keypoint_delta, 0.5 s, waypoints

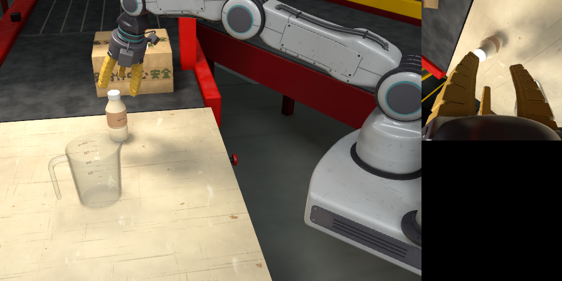R -235 505 1048, -31 94 15, 84 34 -41, 66. Camera 695, 0 54 84, 100 -1 0

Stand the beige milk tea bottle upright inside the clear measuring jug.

R497502513504502499496499502
